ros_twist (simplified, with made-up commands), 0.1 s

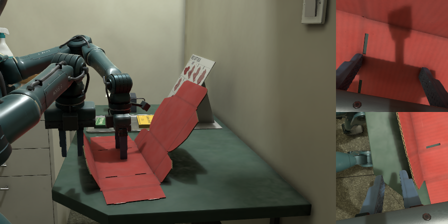R 347 -147 895, -3 21 -98, 99 12 -1, 25. L 464 77 815, 1 0 -100, 15 -99 0, 91. Base. Camera 467 -985 1185, 13 96 -23, 99 -13 1

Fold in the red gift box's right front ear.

right_twist: {linear: {x: 0.039, y: -0.059, z: -0.160}, angular: {x: -0.01, y: 0.01, z: 0.09}}
right_gripper: {position: 0.000}
left_twist: {linear: {x: 0.000, y: 0.000, z: 0.000}, angular: {x: 0.00, y: 0.00, z: 0.00}}
left_gripper: {position: 0.092}
cmd_vel: {linear: {x: 0.000, y: 0.000}, angular: {z: 0.00}}
